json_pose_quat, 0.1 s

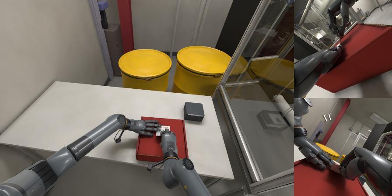R 474 -35 131, 64 14 -76, 77 -5 64, 0, tips 17 41 123, 24 52 124, 6 54 124, -13 47 120. L 530 74 43, 18 -28 -94, -21 93 -31, 30, tips 58 -103 74, 34 -145 94, 6 -155 99, -22 -144 97. Base. Head 7 46. Camera 129 10 770, 69 8 -72, 12 -99 0
{"right": {"position": [0.474, -0.035, 0.131], "rotation": [0.186, 0.663, 0.663, 0.295], "gripper": 0.000, "thumb": [0.017, 0.041, 0.123], "index": [0.024, 0.052, 0.124], "middle": [0.006, 0.054, 0.124], "ring": [-0.013, 0.047, 0.120]}, "left": {"position": [0.530, 0.074, 0.043], "rotation": [0.075, -0.117, 0.979, -0.150], "gripper": 0.030, "thumb": [0.058, -0.103, 0.074], "index": [0.034, -0.145, 0.094], "middle": [0.006, -0.155, 0.099], "ring": [-0.022, -0.144, 0.097]}, "base": [0.000, 0.000, 0.000], "head": [0.119, 0.800]}

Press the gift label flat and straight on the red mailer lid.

{"right": {"position": [0.475, -0.035, 0.130], "thumb": [0.019, 0.052, 0.119], "index": [0.023, 0.043, 0.120], "middle": [0.006, 0.049, 0.121], "ring": [-0.012, 0.047, 0.120]}, "left": {"gripper": 0.025, "index": [0.033, -0.139, 0.101], "middle": [0.006, -0.150, 0.104]}}
